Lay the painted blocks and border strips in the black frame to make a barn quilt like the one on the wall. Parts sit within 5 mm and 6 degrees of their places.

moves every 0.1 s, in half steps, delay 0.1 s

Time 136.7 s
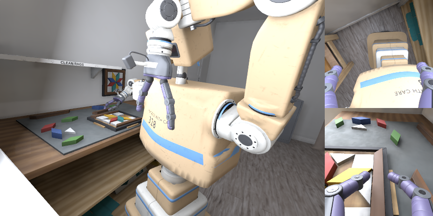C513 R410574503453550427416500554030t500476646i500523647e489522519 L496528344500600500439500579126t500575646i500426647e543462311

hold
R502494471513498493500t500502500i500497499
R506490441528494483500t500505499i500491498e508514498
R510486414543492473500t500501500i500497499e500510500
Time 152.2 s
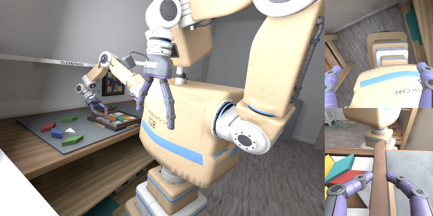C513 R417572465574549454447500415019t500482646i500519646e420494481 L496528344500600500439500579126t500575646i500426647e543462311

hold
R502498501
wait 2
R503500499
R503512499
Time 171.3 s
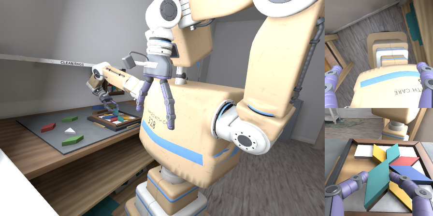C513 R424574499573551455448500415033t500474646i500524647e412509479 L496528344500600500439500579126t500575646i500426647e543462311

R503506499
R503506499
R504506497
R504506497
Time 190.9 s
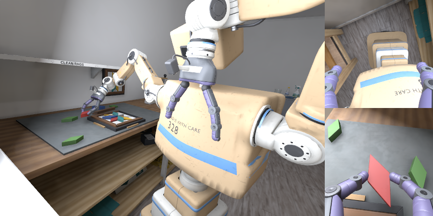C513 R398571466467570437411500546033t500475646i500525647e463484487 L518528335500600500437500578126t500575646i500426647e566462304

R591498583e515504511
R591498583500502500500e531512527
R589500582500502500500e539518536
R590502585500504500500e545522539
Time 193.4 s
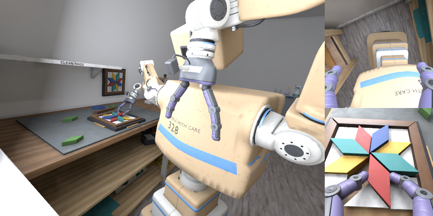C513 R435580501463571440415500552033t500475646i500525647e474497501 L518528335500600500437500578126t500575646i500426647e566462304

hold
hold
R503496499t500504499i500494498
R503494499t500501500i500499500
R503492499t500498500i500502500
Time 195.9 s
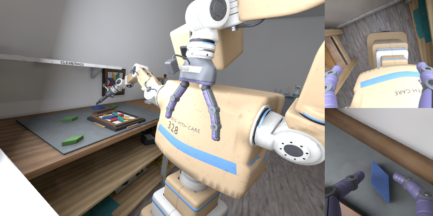C513 R379574541429571499498500600048t500467646i500533647e463504499 L518528335500600500437500578126t500575646i500426647e567462304

hold
R502502501500498500500
R502508501500496500500
R503522499500496500500
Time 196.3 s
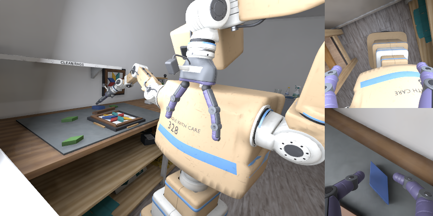C513 R379575542429571498497500600048t500467646i500533647e463506500 L518528335500600500437500578126t500575646i500426647e567462304

R503532499
R502528497
R504518497
R503506499
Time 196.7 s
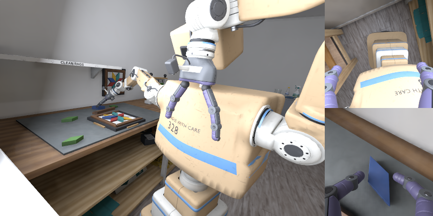C513 R379581541429571497496500600048t500467646i500533647e462510501 L518528335500600500437500578126t500575646i500426647e567462304

hold
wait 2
Rt500505500i500495500
hold
Rt500505500i500495500
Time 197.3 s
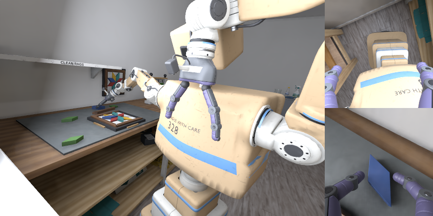C513 R379582541429571497496500600044t500469646i500531647e462510501 L518528335500600500437500578126t500575646i500426647e567462304

Rt500505500i500495500
Rt500505500i500495500
Rt500505500i500495500
Rt500501500i500497499
Rt500504498i500492497
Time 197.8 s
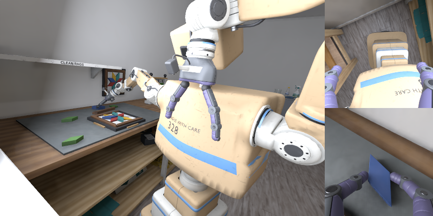C513 R379582541429571497496500600034t500475646i500526647e462510501 L518528335500600500437500578126t500575646i500426647e567462304

R503490499t500505498i500491497
R503476499t500507498i500491498
R505456498500502500500
R507436495500506500500
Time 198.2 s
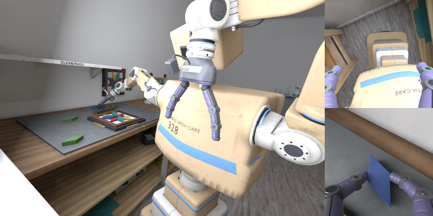C513 R379579542429571498496500600033t500475646i500525646e462507500 L518528335500600500437501578126t500575646i500426647e567462304

R515438490499516502500t500506499
R525462480499528502500
R536486470500544500500
R546494459500560500500
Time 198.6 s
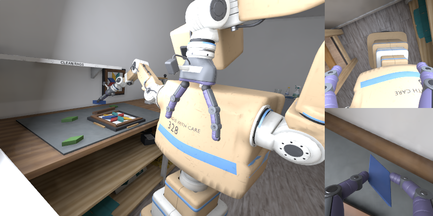C513 R383570539429570508512500599033t500475646i500525647e464490492 L518528335500600500437501578126t500575646i500426647e567462304

R554496453498570499500e497416425
R558496450498574499500
R556498454499572497500
R553498454501572498500
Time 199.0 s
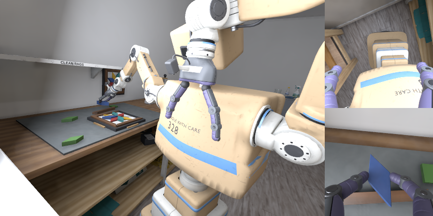C513 R393569531442570541557500582033t500475646i500525647e461475476 L518528335500600500437501578126t500575646i500426647e566462304

R552498456500574500500e461484434
R552496456500576500500e468500459
R553496459498576499500e468512480
R552498461498576499500e461524492
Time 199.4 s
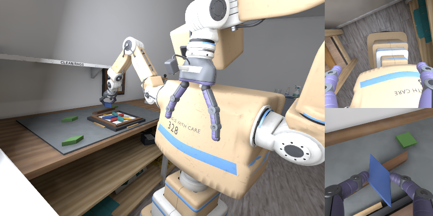C513 R404569522469570564590500543033t500475646i500525647e455474466 L518528335500600500437501578126t500575646i500426647e567462304

R550498460500576500500e457536503
R550498460500576500500e452540500
R552500461498578499500
R554500461497580501500
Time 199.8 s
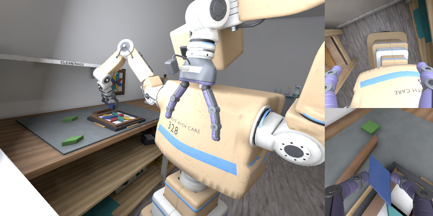C513 R415569514505570571600500493033t500475646i500525647e447480465 L518528335500600500437500578126t500575646i500426647e566462304

R554502461497578501500
R554502461498576499500e460530468
R555502464498576499500e463528463
R555502464497578501500e469526469
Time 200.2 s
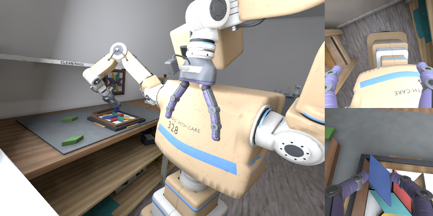C513 R426569506540570559583500444033t500475646i500525647e439485459 L518528335500600500437500578126t500575646i500426647e567462304

R555502464497578501500e476526482
R554502466497576501500e480526498
R549500470497568501500e489518508
R541500477497556501500e495514513
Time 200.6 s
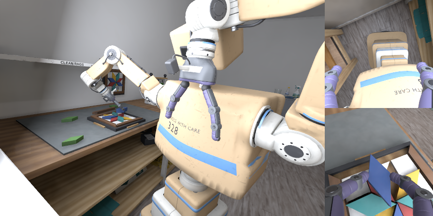C513 R438570499564570530543500409033t500475646i500525647e436489458 L518528335500600500437500578126t500575646i500426647e567462304

R528498483500536500500
R516498493500518500500
hold
hold
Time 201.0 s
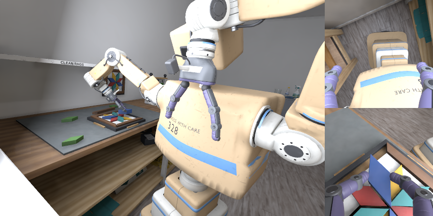C513 R442570496569571516522500402033t500475646i500525647e437489460 L518528335500600500437500578126t500575646i500426647e567462304

R503498499
R503502499
R504508500498500499500
R504516500
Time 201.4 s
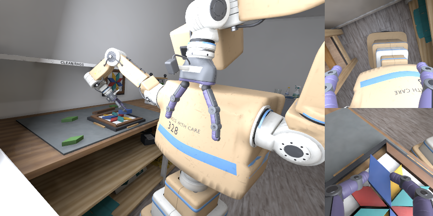C513 R442571496569571515522500402033t500475646i500525647e436490460 L518528335500600500437500578126t500575646i500426647e567462304

R504524500
R503524499
R499514497
R497506496499502502500
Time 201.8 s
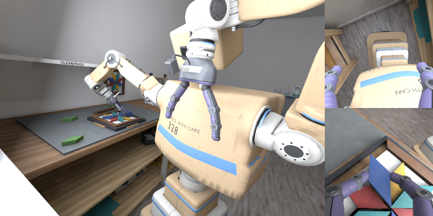C513 R442576496570570515522499402033t500475646i500525647e435493462 L518528335500600500437500578126t500575646i500426647e567462304

R499506497
R503508499
R504510500502498501500
R504508500
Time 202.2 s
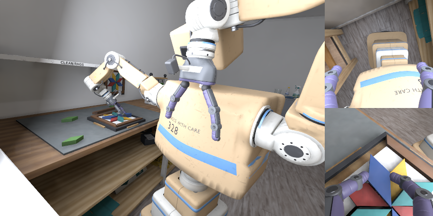C513 R442578495569571514521499402033t500475646i500525647e435494463 L518528335500600500437500578126t500575646i500426647e567462304

hold
hold
hold
R503498499t500503499i500496499
R503496499t500499500i500499500
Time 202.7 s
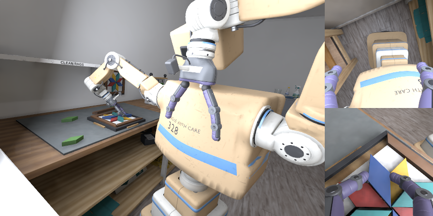C513 R442578495569571515522499402034t500474646i500525646e435494463 L518528335500600500437500578126t500575646i500426647e567462304

R503494499500500500500t500498500i500502500
R503492499t500496500i500504500
R499482502500498500500i500504500
R491472508500492500500t500497500
R471476523500480500500
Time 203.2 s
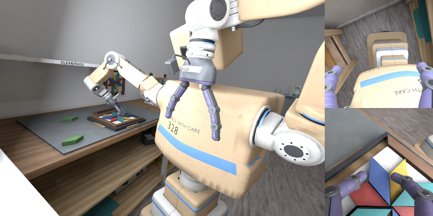C513 R441576496569570516524499403042t500470646i500529647e435493461 L518528335500600500437500578126t500575646i500426647e567462304

R451486539500468500500
R426492555502454501500
R412494567502444501500
R404494572501438503500
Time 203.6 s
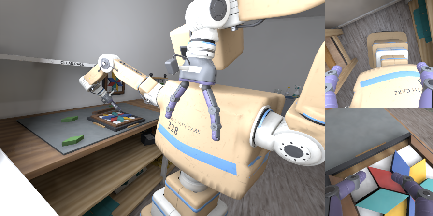C513 R426574507562570536551499414043t500470646i500530647e429499452 L518528335500600500437500578126t500575646i500426647e567462304

R402496576501436503500
R400500575501436503500
R403506574502438501500
R418510564502446501500
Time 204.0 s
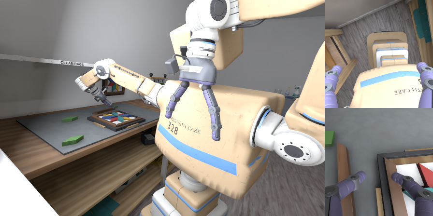C513 R405575523541570558582499443043t500470646i500530647e426506451 L518528335500600500437500578126t500575646i500426647e567462304

R439510551501458503500
R466504527501476503500
R490500510501490503500
hold
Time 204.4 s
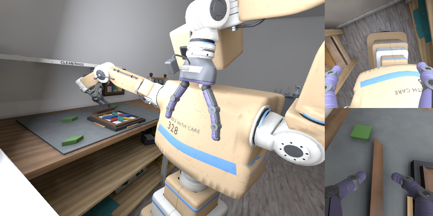C513 R396576529529570565592499460043t500470646i500530647e425509453 L518528335500600500437500578126t500575646i500426647e567462304

hold
R502502501t500505500i500496500
R503508502499500502500t500504499i500495499
R503520502t500504500i500496500
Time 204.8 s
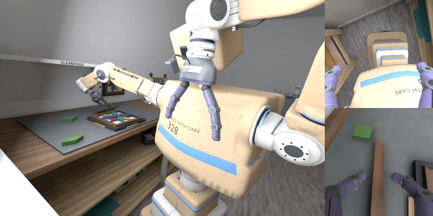C513 R396578530528571565592500461037t500473646i500527646e425509454 L518528335500600500437500578126t500575646i500426647e567462304

R504528500t500503499i500496499
R504528500t500499500i500501500
R504518500t500500501i500500501
R503506499t500500501
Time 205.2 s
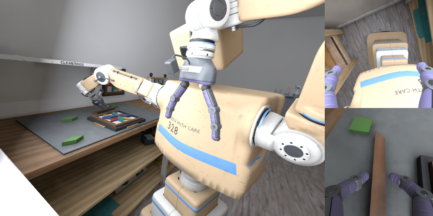C513 R396583530528571565592500460035t500474646i500525646e425513455 L518528335500600500437500578126t500575646i500426647e567462304

hold
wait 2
Rt500506500i500494500
hold
Rt500506499i500494499
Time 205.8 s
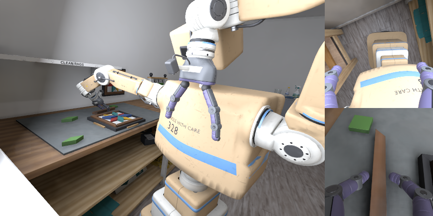C513 R396584530528571565592500460029t500477647i500523647e425513455 L518528335500600500437500578126t500575646i500426647e567462304

Rt500506499i500494499
Rt500506500i500494500
R504494497t500501499i500498499
Rt500504498i500493497
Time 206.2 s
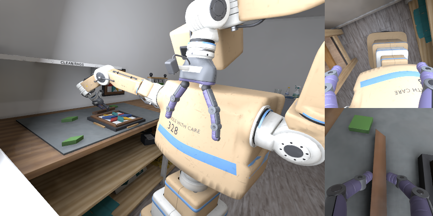C513 R396584530528571565592500460020t500482647i500519647e425513455 L518528335500600500437500578126t500575646i500426647e567462304

R503496499t500505497i500491496
Rt500506498i500491497
R504494500
R504482500
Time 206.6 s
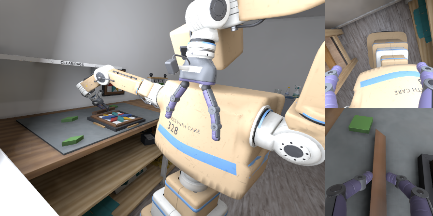C513 R396584530528571565592500460019t500482646i500518646e425512455 L518528335500600500437500578126t500575646i500426647e567462304

R503466499
R506446497500504500500
R512432495500510500500
R526448491500524500500
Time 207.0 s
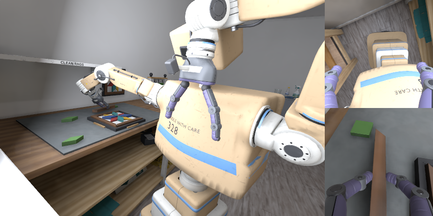C513 R397576529529571564591500459019t500482646i500518646e426508454 L518528335500600500437500578126t500575646i500426647e567462304

R540476486500538500500
R556494481500556500500
R568494477500570500500
R573494477500576500500e499548530
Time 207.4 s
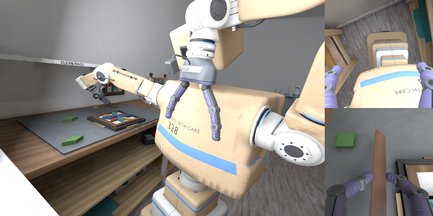C513 R406571526547571552574500433019t500482646i500518646e425515455 L518528335500600500437500578126t500575646i500426647e567462304

R577494477500578500500e506530538
R580494476501578498500e509512542
R580496476501578498500e517500547
R582496477500578500500e520490550
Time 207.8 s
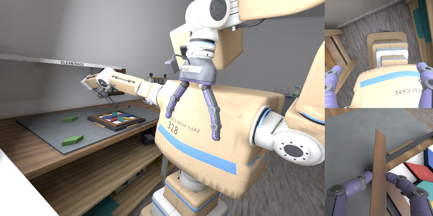C513 R421571520568571520528501404019t500482646i500518646e427517463 L518528335500600500437500578126t500575646i500426647e567462304

R582498477500576500500e528482552
R582500477498576499500e533472555
R582500477498574499500e536476555
R571500480498564499500
